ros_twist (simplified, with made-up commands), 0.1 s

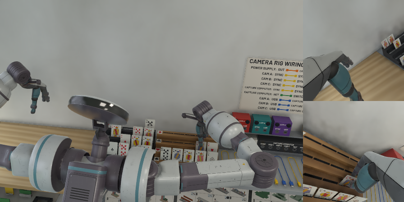R 658 -416 105, -17 -7 -98, 98 -16 -15, 4, tips 21 40 153, 24 75 155, 9 54 88. L 490 450 305, 0 0 -100, -100 0 0, 119, tips 21 14 152, 30 -130 154, 6 -130 154. Camera -953 -417 1117, 88 16 -44, 20 -98 4

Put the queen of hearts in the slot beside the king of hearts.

right_twist: {linear: {x: 0.027, y: 0.038, z: 0.082}, angular: {x: 0.00, y: 0.00, z: 0.00}}
right_gripper: {position: 0.004}
right_thumb: {thumb_x: 0.002, thumb_y: 0.015, thumb_z: 0.000}
right_index: {index_x: 0.003, index_y: -0.018, index_z: 0.004}
right_middle: {middle_x: 0.000, middle_y: 0.000, middle_z: 0.000}
left_twist: {linear: {x: 0.000, y: 0.000, z: 0.000}, angular: {x: 0.00, y: 0.00, z: 0.00}}
left_gripper: {position: 0.119}
left_thumb: {thumb_x: 0.000, thumb_y: 0.000, thumb_z: 0.000}
left_index: {index_x: 0.000, index_y: 0.000, index_z: 0.000}
left_middle: {middle_x: 0.000, middle_y: 0.000, middle_z: 0.000}
